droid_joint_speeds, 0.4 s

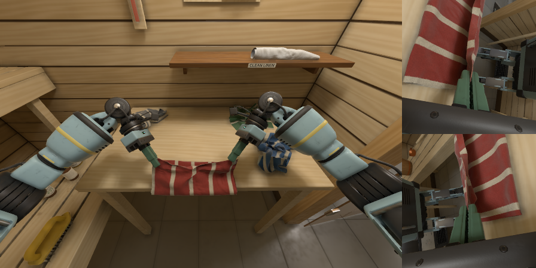R joints 94 29 -54 79 -69 103 -27, 499 -106 902, -49 55 -67, 81 1 -58, 2. L joints 92 35 -53 83 -67 103 -30, 487 150 888, -49 -55 -67, -81 1 58, 2. Torso joints 356. Base. Head 0 42. Camera 215 0 1264, 74 0 -67, 0 -100 0

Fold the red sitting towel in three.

[0.12, -0.20, -0.27, -0.65, 0.18, 0.11, -0.26, 1.00, 0.16, -0.15, -0.32, -0.54, 0.18, 0.06, -0.20, 1.00, 0.000, 0.000, 0.000, 0.000, 0.00, 0.00]
